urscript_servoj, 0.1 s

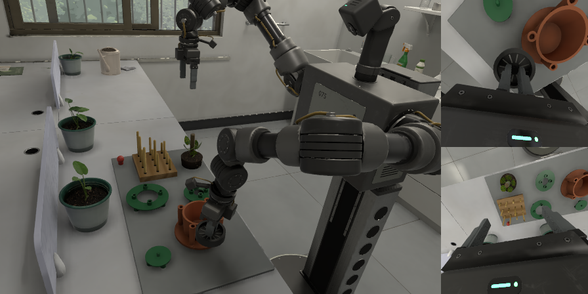R joints -25 139 34 105 -75 41 136, 454 -412 400, 0 0 -100, 0 100 0, 110. L joints 106 11 -119 100 -55 6 128, 534 75 139, 10 -12 -99, -76 -65 0, 15. Torso joints 698. Base. Camera 814 666 773, -38 -78 -49, -92 39 8
servoj([-0.4313, 2.4248, 0.5880, 1.8386, -1.3066, 0.7158, 2.3758]) # right
rq_move(0) # right
servoj([1.8444, 0.2005, -2.0727, 1.7374, -0.9683, 0.1013, 2.2413]) # left
rq_move(221) # left
set_torso([0.698])
set_base([0.000, 0.000, 0.0000])

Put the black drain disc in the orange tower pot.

servoj([-0.4316, 2.4249, 0.5888, 1.8394, -1.3060, 0.7153, 2.3775]) # right
servoj([1.8696, 0.0691, -2.0261, 1.6646, -0.9855, 0.1688, 2.2164]) # left
rq_move(230) # left
